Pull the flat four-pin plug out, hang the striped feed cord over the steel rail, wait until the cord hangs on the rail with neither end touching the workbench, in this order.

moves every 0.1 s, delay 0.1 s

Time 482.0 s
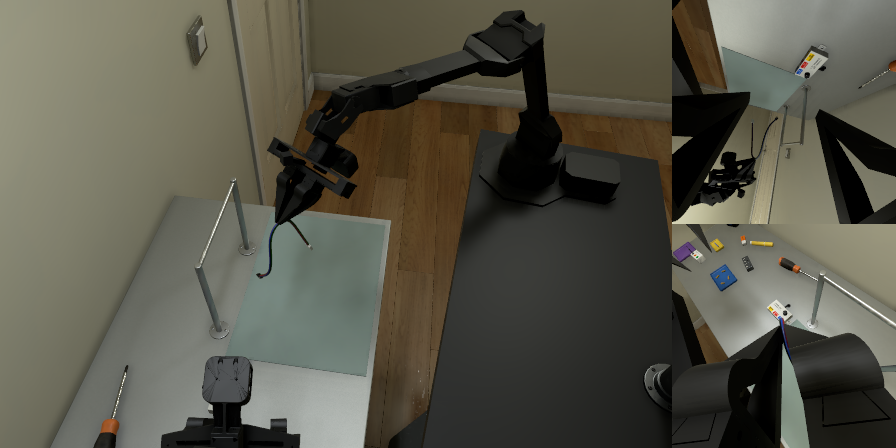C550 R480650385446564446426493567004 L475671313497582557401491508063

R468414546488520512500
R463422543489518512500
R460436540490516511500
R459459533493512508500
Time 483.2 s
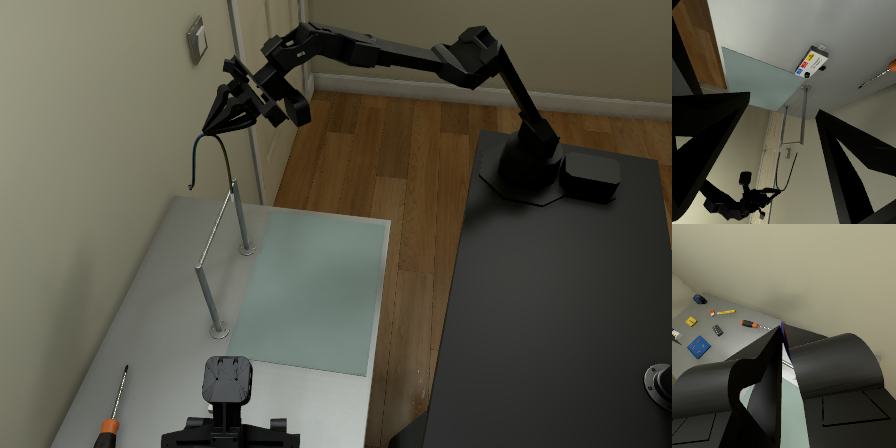C550 R453626407423548458451498587004 L475671313497582557401491508063

hold
hold
hold
hold
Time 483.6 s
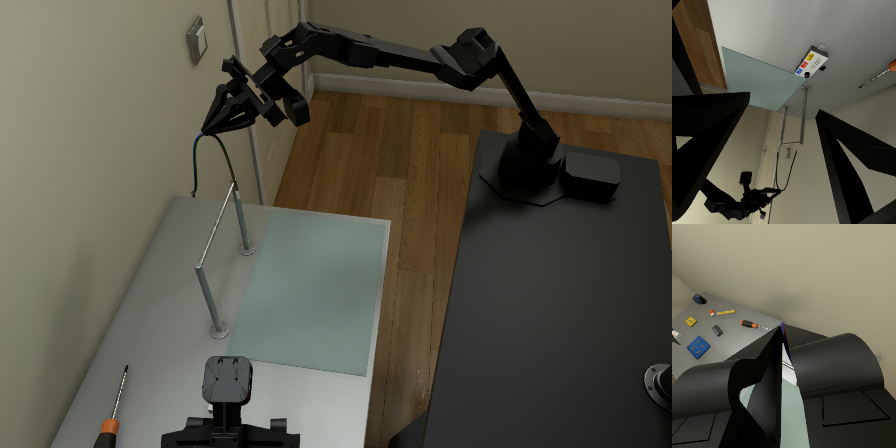C550 R452626407423548458451498587004 L475671313497582557401491508063

hold
R500493501
R500499501
R500509500499500501500
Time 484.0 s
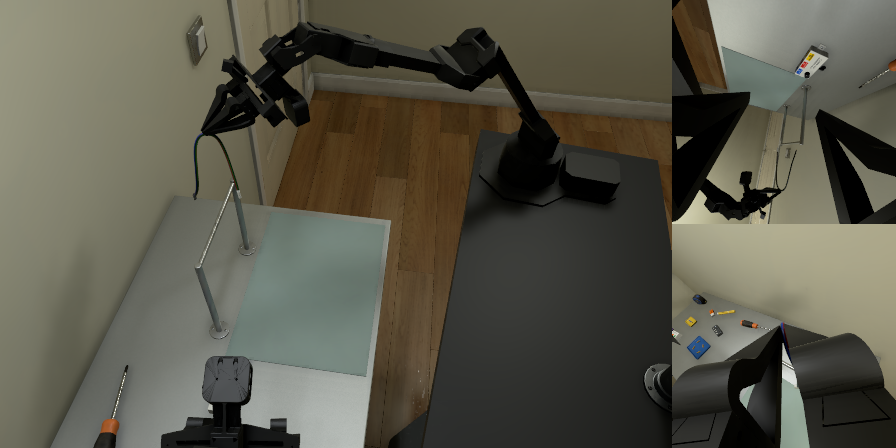C550 R452627407423547458451498587004 L475671313497582557401491508063

R502517500500500500500
R505519500502500498500
R508519501503500496500
R509519500504500495500
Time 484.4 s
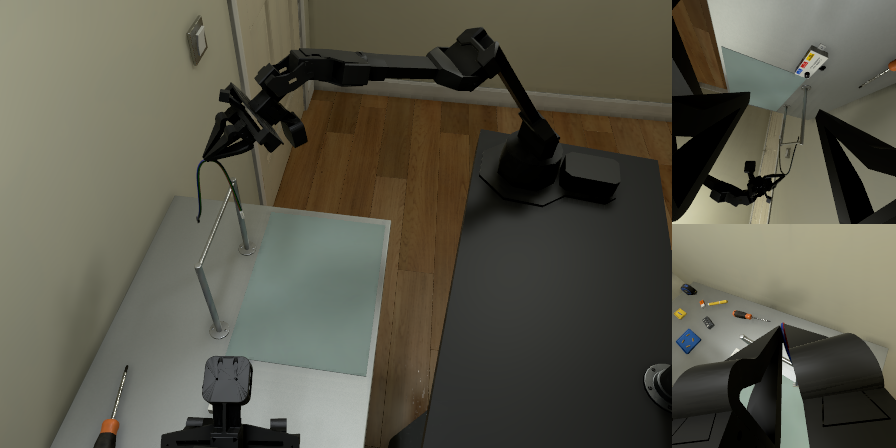C550 R451641407426553460451498587004 L475671313497582557401491508063

R508522500505500493500
R506526500505500492500
R504533500506500491500
R502537499505500492500
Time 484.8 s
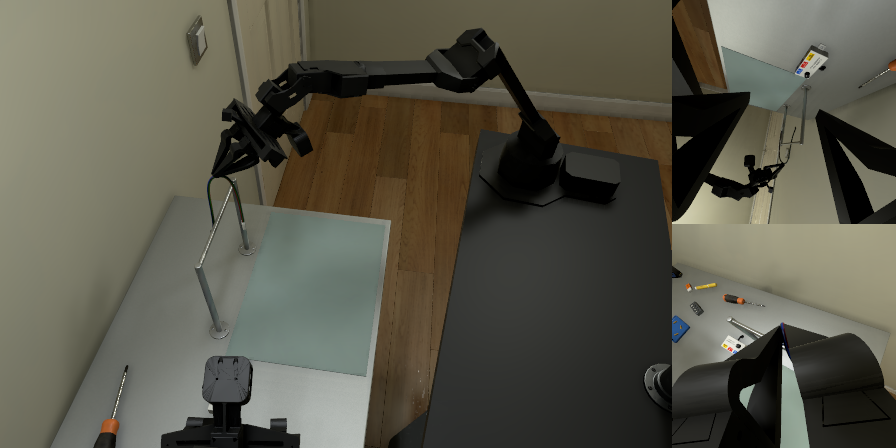C550 R452651407431562463451497587004 L475671313497582557401491508063

R502533499504500493500
R502525499
R503520499502500497500
R502513499
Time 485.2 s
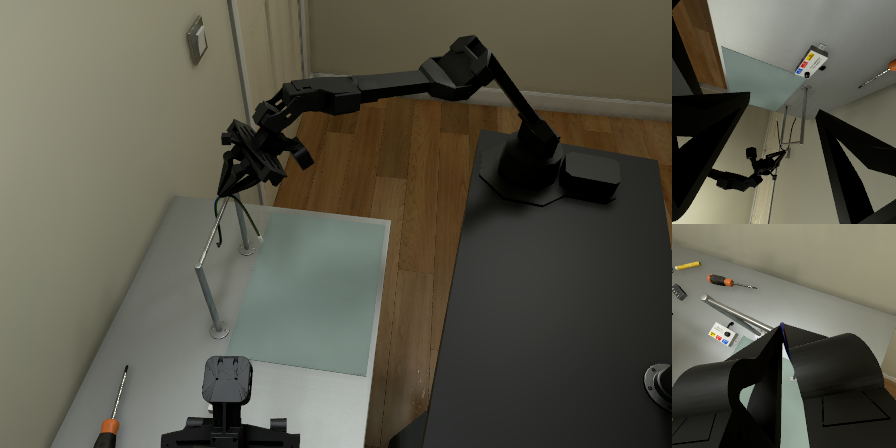C550 R453662407436569466451497587004 L475671313497582557401491508063

R501506498
R501501498
R501499498
hold
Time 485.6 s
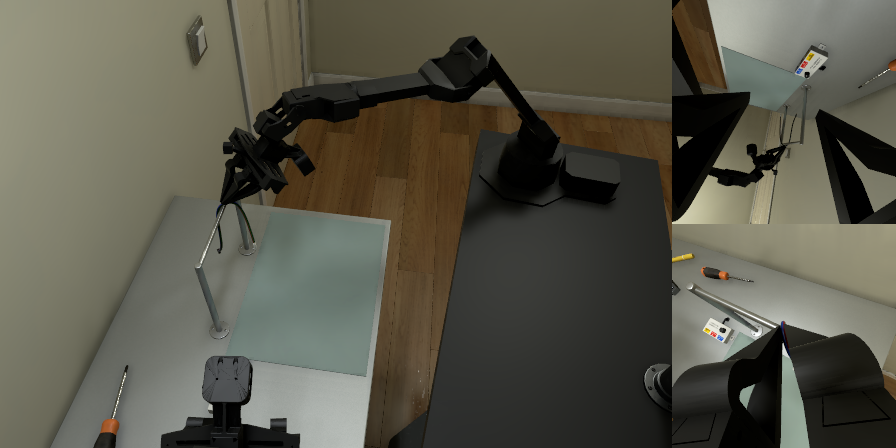C550 R453666407437570467451497587004 L475671313497582557401491508063

hold
hold
hold
hold
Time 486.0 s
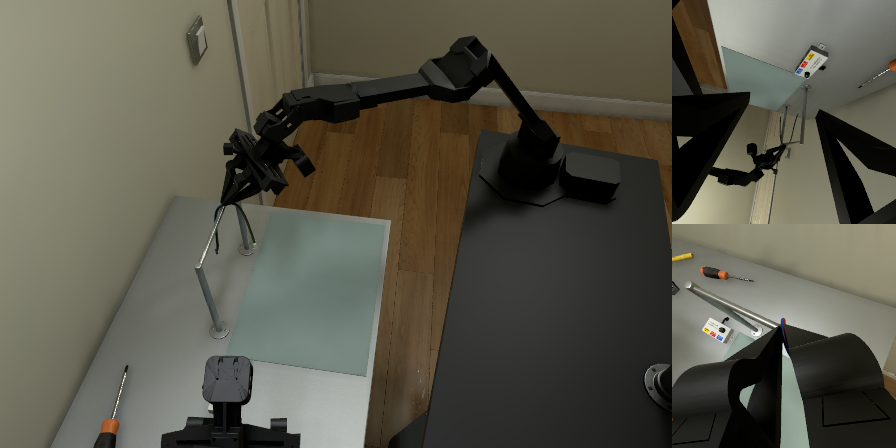C550 R453667407437570467451497587004 L475671313497582557401491508063

hold
R501494498499500501514
hold
hold
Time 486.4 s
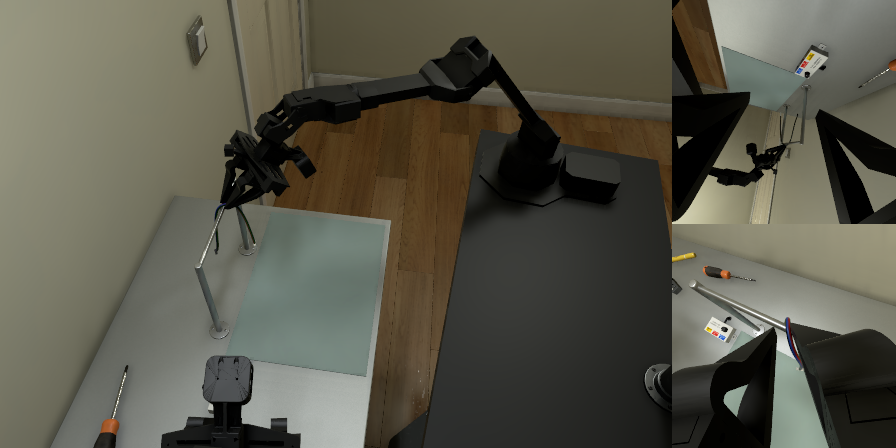C550 R454667406437570466450498587017 L475671313497582557401491508063

hold
hold
hold
hold
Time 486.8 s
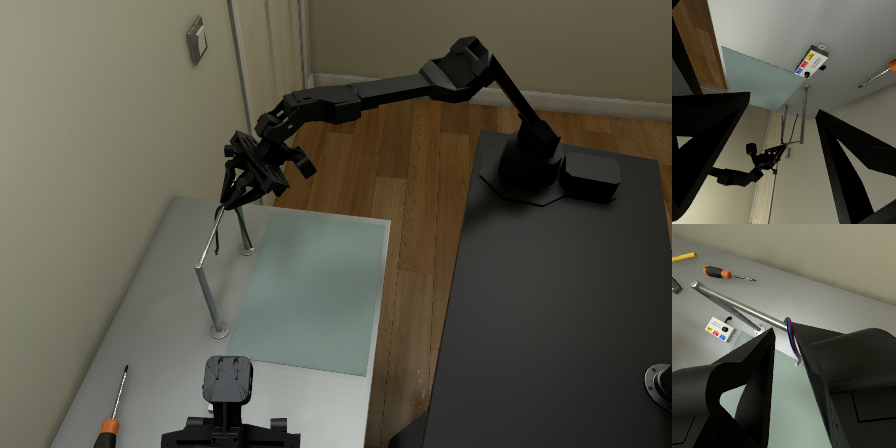C550 R454667406437570466450498587017 L475671313497582557401491508063

R498490504
R499484504
R501471505
R504456507500501502506
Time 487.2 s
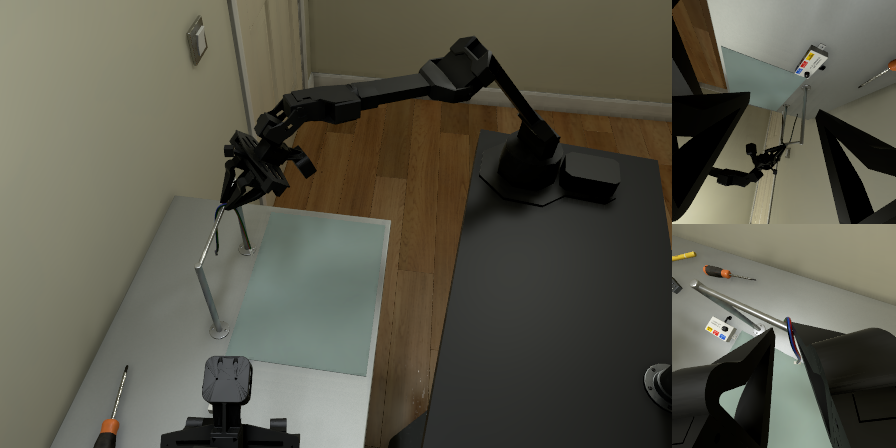C550 R454666406438571466450497587018 L475670313497582557401491508063

R511444509
R520437513500501502518
R533434521500501502500
R546431528500501502518
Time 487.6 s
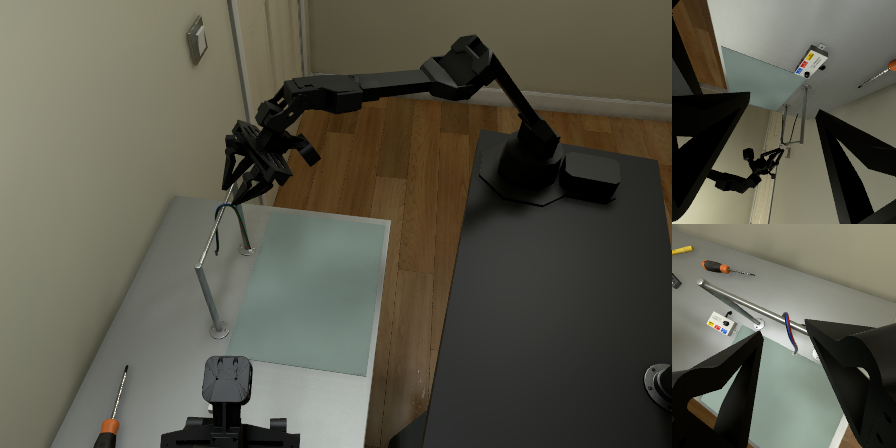C550 R457661408441574469451498587041 L475670313497582557401491508063

R555442533501500500500
R557453535502500499507
R553461532502500499500
R546466527501500499500
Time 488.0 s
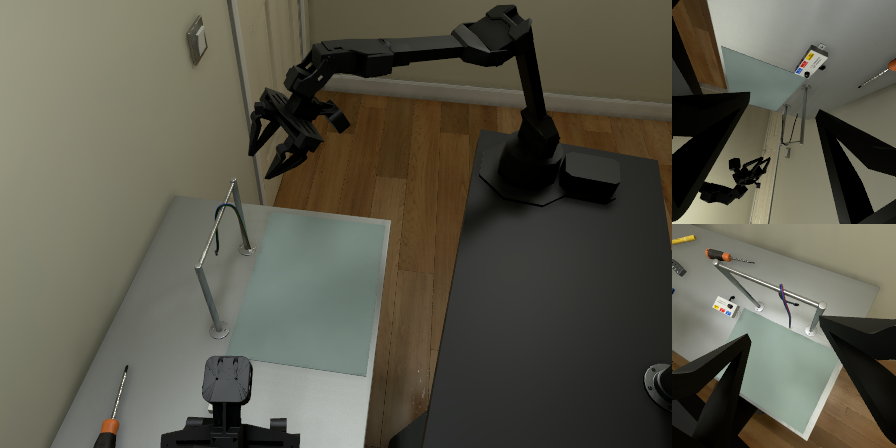C550 R472652417444578471451497587066 L475670313497582557401491508063

R537470521
R528473516500500501500
hold
hold
